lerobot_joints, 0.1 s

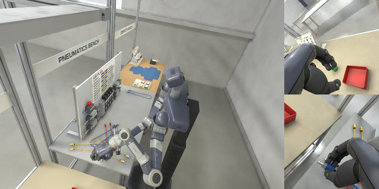R joints -61 43 -3 48 -26 -64 61, 417 291 904, 0 12 -99, 98 20 3, 9, tips 15 36 124, 23 60 125, 6 59 125, -10 41 57, -22 42 51. L joints 92 60 -64 123 36 -93 43, 405 452 1154, 17 13 -98, -77 -60 -21, 27, tips 15 -26 124, 23 -68 125, 6 -68 125, -10 -40 66, -22 -39 60. Torso joints 690. Base. Camera 125 981 2047, 12 -82 -55, -96 -24 14
{"right_j1.pos": -61.1, "right_j2.pos": 43.4, "right_j3.pos": -3.1, "right_j4.pos": 48.1, "right_j5.pos": -26.5, "right_j6.pos": -63.6, "right_j7.pos": 60.5, "right_grip.pos": 10, "right_thumb_x.pos": 15.0, "right_thumb_y.pos": 35.6, "right_thumb_z.pos": 123.8, "right_index_x.pos": 23.3, "right_index_y.pos": 60.2, "right_index_z.pos": 125.2, "right_middle_x.pos": 6.1, "right_middle_y.pos": 59.3, "right_middle_z.pos": 125.0, "right_ring_x.pos": -9.9, "right_ring_y.pos": 41.0, "right_ring_z.pos": 56.8, "right_little_x.pos": -21.8, "right_little_y.pos": 41.8, "right_little_z.pos": 51.0, "left_j1.pos": 92.2, "left_j2.pos": 60.0, "left_j3.pos": -64.2, "left_j4.pos": 123.5, "left_j5.pos": 35.5, "left_j6.pos": -93.0, "left_j7.pos": 42.7, "left_grip.pos": 28, "left_thumb_x.pos": 15.1, "left_thumb_y.pos": -25.6, "left_thumb_z.pos": 124.0, "left_index_x.pos": 23.3, "left_index_y.pos": -67.6, "left_index_z.pos": 124.9, "left_middle_x.pos": 6.0, "left_middle_y.pos": -68.2, "left_middle_z.pos": 124.9, "left_ring_x.pos": -9.8, "left_ring_y.pos": -40.4, "left_ring_z.pos": 66.3, "left_little_x.pos": -21.7, "left_little_y.pos": -39.0, "left_little_z.pos": 60.1, "t1.pos": 689.5, "forward.pos": 0.0, "left.pos": 0.0, "turn_left.pos": 0.0}

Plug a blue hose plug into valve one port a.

{"right_j1.pos": -57.4, "right_j2.pos": 43.8, "right_j3.pos": -11.5, "right_j4.pos": 48.1, "right_j5.pos": -21.7, "right_j6.pos": -64.6, "right_j7.pos": 63.1, "right_grip.pos": 0, "right_thumb_x.pos": 17.9, "right_thumb_y.pos": 59.2, "right_thumb_z.pos": 114.5, "right_index_x.pos": 21.6, "right_index_y.pos": 48.9, "right_index_z.pos": 121.1, "right_middle_x.pos": 5.1, "right_middle_y.pos": 47.5, "right_middle_z.pos": 119.7, "right_ring_x.pos": -10.4, "right_ring_y.pos": 41.4, "right_ring_z.pos": 56.3, "right_little_x.pos": -21.3, "right_little_y.pos": 41.4, "right_little_z.pos": 51.1, "left_j1.pos": 92.2, "left_j2.pos": 60.0, "left_j3.pos": -64.2, "left_j4.pos": 123.5, "left_j5.pos": 35.5, "left_j6.pos": -93.0, "left_j7.pos": 42.7, "left_grip.pos": 29, "left_thumb_x.pos": 15.3, "left_thumb_y.pos": -25.4, "left_thumb_z.pos": 124.0, "left_index_x.pos": 23.3, "left_index_y.pos": -67.8, "left_index_z.pos": 125.0, "left_middle_x.pos": 6.0, "left_middle_y.pos": -68.3, "left_middle_z.pos": 124.9, "left_ring_x.pos": -9.9, "left_ring_y.pos": -40.8, "left_ring_z.pos": 65.9, "left_little_x.pos": -21.4, "left_little_y.pos": -39.7, "left_little_z.pos": 59.7, "t1.pos": 689.8, "forward.pos": -0.1, "left.pos": -0.2, "turn_left.pos": 0.0}
